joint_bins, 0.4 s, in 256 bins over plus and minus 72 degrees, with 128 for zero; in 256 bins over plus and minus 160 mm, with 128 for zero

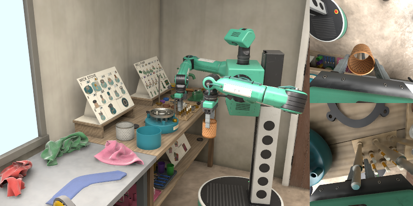R joints 93 36 -100 124 -93 82 105, 438 -105 855, 0 0 -100, -29 -96 0, 17. L joints 78 121 -62 137 107 -97 4, 238 503 994, -1 0 -100, 26 97 0, 68. Torso joints 543. Base. Camera 256 2037 1570, 16 -94 -30, -99 -17 0

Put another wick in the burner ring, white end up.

130 128 130 128 132 130 128 0 128 128 128 128 128 128 128 134 128 128 128 128
